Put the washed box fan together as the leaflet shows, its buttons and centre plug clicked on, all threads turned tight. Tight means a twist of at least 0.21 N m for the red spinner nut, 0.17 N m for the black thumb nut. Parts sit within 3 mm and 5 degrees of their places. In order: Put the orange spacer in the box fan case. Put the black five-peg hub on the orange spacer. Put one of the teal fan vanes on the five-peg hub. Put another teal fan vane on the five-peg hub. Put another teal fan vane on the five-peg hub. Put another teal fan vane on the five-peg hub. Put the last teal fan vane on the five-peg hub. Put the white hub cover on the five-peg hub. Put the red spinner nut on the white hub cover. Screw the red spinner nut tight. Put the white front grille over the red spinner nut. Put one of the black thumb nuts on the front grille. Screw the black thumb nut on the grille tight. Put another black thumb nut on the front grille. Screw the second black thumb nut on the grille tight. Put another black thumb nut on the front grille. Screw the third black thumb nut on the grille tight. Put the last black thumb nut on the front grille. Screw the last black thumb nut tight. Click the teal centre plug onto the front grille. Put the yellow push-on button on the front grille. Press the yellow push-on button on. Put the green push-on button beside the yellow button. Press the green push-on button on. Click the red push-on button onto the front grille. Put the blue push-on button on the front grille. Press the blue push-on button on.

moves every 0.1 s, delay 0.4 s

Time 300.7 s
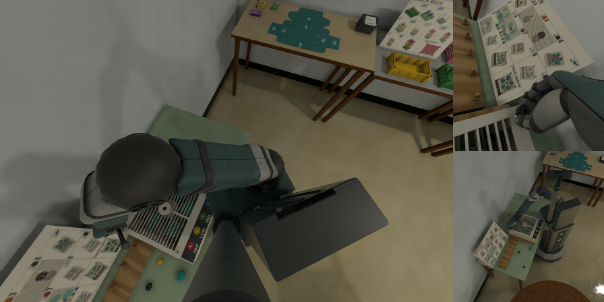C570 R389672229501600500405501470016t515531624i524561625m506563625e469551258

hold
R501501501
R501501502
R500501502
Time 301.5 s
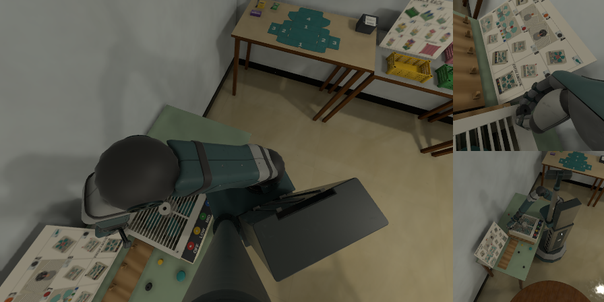C570 R389674229500600500405501470016t515531624i524561625m506563625e468552258

R501499498
hold
R502500499
R502500500
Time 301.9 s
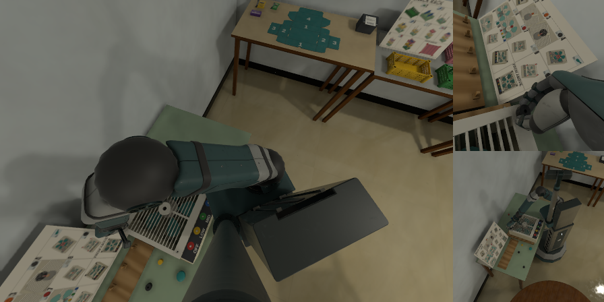C570 R389674229501600500405501470016t515531624i524561625m506563625e467552258

R501499501
hold
R500500501
R499500501
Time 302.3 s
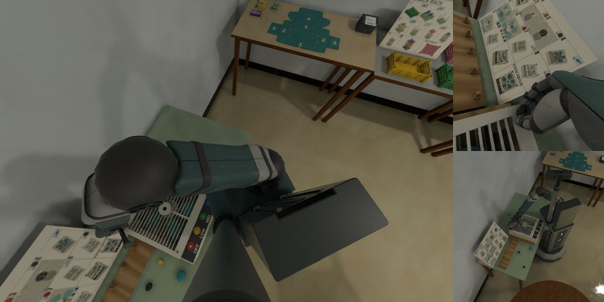C570 R389674229501600500405501470016t514531624i524561625m506563625e468552258

R498500500
R499500499
R501500499
R501502499
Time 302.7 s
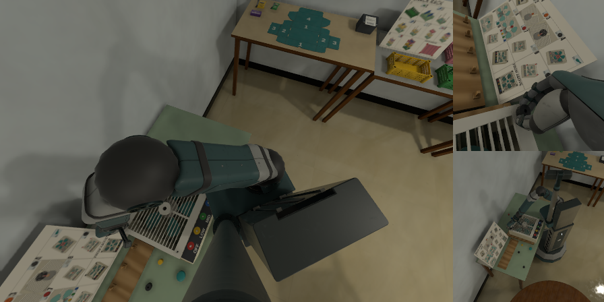C570 R389674229500600500405501470016t515531624i524561625m506563625e468552258

R501504500
hold
hold
hold
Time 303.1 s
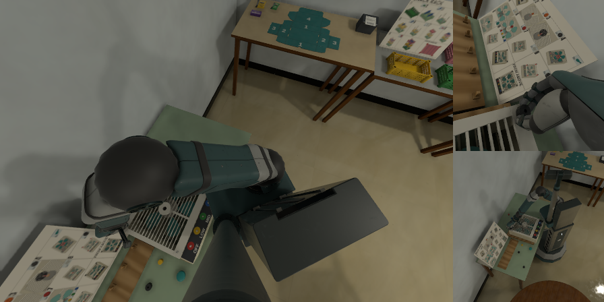C570 R389674229500600500405501470016t515531624i524561625m506563625e467552258

R500498500t503518494i498491497m500491496
Rt505529488i497485495m500485493
R500500500t505534484i497483493m499483491
R500502500t503526489i497487495m499487494
R500502500t501509498i499496499m500496499
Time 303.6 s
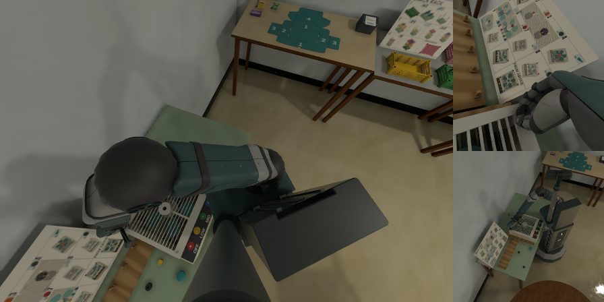C570 R389675229501600500405501470016t515531624i524561625m506563625e467553258

Rt500498500i500502500m501501500
Rt500496500i500504500m501504500
Rt500495500i500506500m500506500
Rt500494500i500508500m500507500
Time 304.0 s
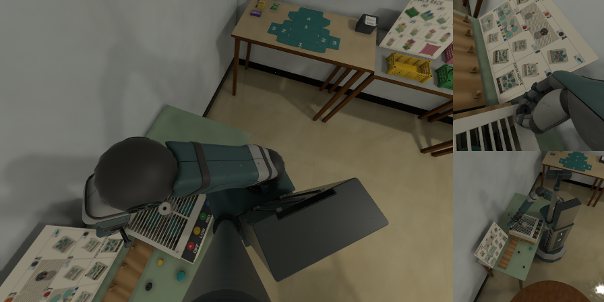C570 R389675229501600500405501470014t516532624i524560625m505562625e467553258

Ri500506500m500504500
Rt500498500i500503500
R500499500
R500493500502498500500
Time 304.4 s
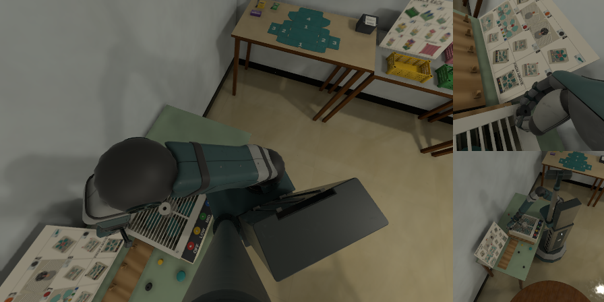C570 R389675229500600500405500470022t516528624i524564625m506566625e467553258

R499487499504494500500t500494500i500506500m500506500
R499487498511484500500
R499491497518473499500
R499493495525462498500i500502500
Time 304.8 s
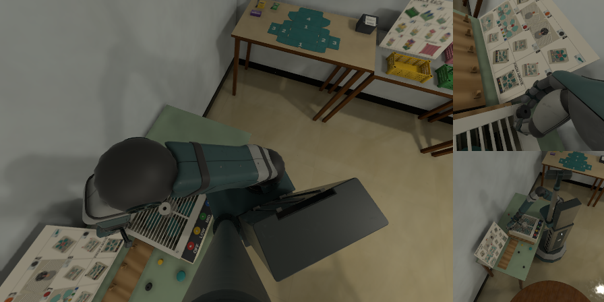C570 R389675229501600500405501470031t515524624i524570625m506570625e467553258

R500494495528455498500
R500494496528451498500
R501494497526449497500
R501495498525448496500
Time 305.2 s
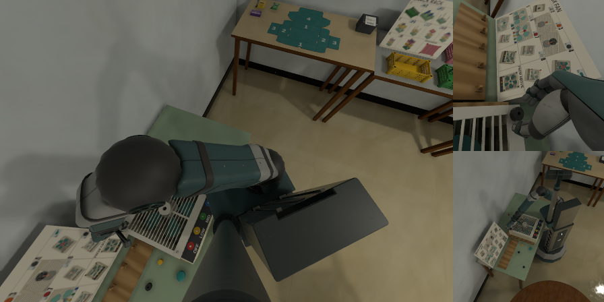C570 R388671229499599516414507450042t515519624i524575625m506576625e469551257

R502495500523447496500
R502496501521446495500
R501496502519445494500
R498496503517445493500
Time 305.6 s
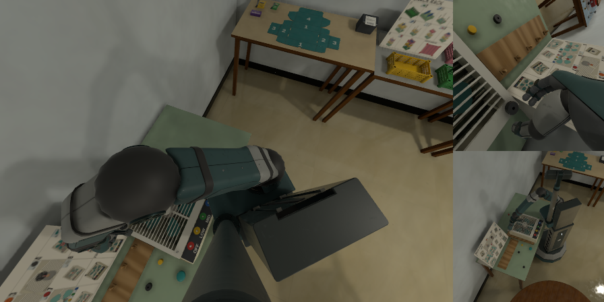C570 R388668228479586546465537414043t515518624i524576625m506576625e468553254

R495496504514445492500
R494499504511447492500
R495504504508451492500
R496505503506461493500
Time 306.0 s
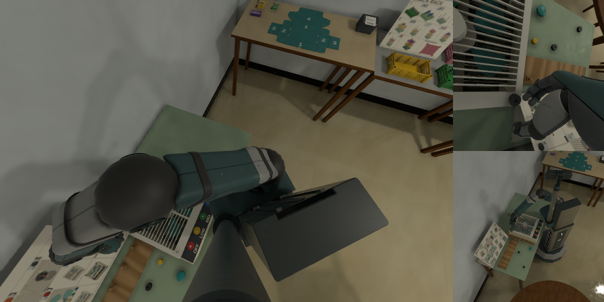C570 R387665228447574541534563430043t515518624i524576625m506576625e467554252

R496506503503472494500
R498511502501485497500
R500515501500499499500
R501511502500524500500
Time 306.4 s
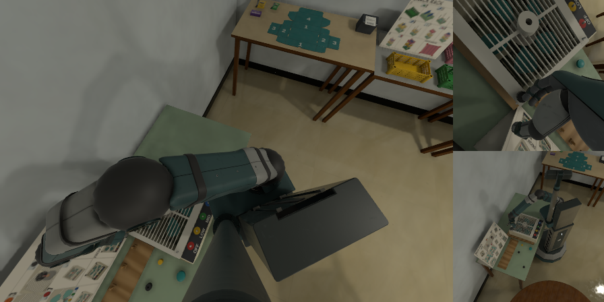C570 R385665228436577508575564486043t515518624i524576625m506576625e465558252

R500508503500548500500
R500507504500559500500i500506501m500505502
R500506505500562501500i500508501m500507502
R501506505500562501500i501509502m501508503
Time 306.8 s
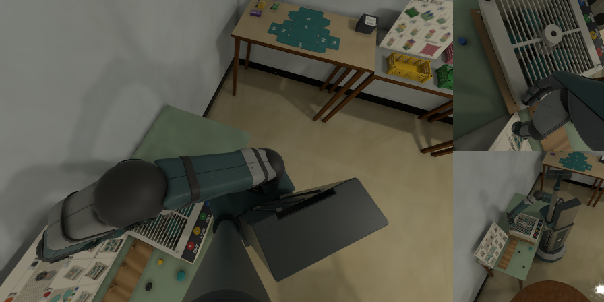C570 R384669229440580495580560507040t515518624i524573625m506573624e461561252

R502506504500562500500i501510502m501509503
R504506503500562500500i501511502m501510503
R505507503500562500500i501512501m501510503
R505507501500562500500i501513501m501511503
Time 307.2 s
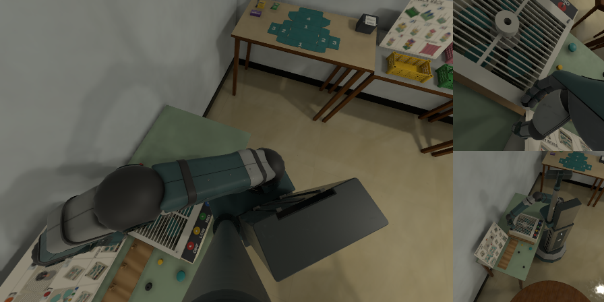C570 R385670232453580538563560450038t515518624i523571624m506571623e459564251

R506507500500562500500i501513501m501511503
R506507499500562500500i501514501m501512503
R505507498500561499500i501515501m501513504
R504507496500562499500i501516501m501513504
